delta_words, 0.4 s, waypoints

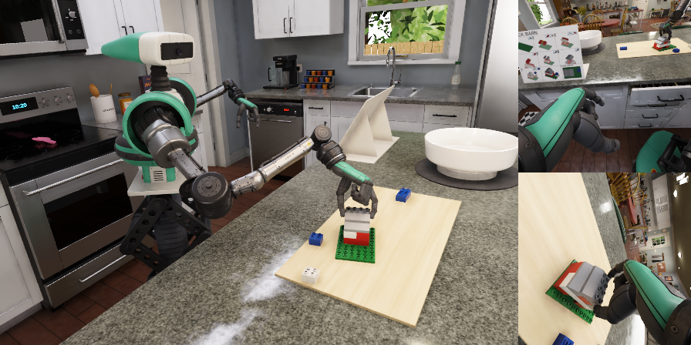R 222 459 835, -14 88 -45, 96 1 -28, 36, tips 13 15 124, 12 87 124, 7 45 62, -10 43 56, -22 42 51. L -78 386 1586, -12 87 -48, -96 2 27, 51, tips 15 -2 124, 15 -92 125, 6 -43 74, -10 -40 66, -21 -39 60. Base. Camera 1468, -3 36 93, 100 7 0

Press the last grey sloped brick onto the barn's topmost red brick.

R right 0 open 5t500496500i500503500m500500500r500500500l500500500 L right 0 open 1t500500500i500501500m500500499r500500501l500500500 B500500500
